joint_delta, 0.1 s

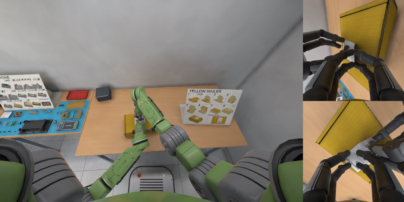R joints -33 10 47 35 143 112 32, 496 71 108, 0 0 -100, -81 59 0, 13, tips 18 -14 147, 18 15 147, -18 14 147, -18 -14 147. L joints -40 -41 40 93 -15 -73 76, 431 78 112, 70 9 -71, -70 -9 -71, 0, tips 19 7 146, 18 -4 145, -18 -4 145, -18 7 146. Torso joints 808. Base. Head 0 55. Camera 104 1 864, 57 0 -82, 0 -100 0

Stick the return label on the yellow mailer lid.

R489519475500504492568501t500500500i500501500m500501500r500499500 L500500499499498501502500t500489495i500512495m500512494r500485493 B500500500
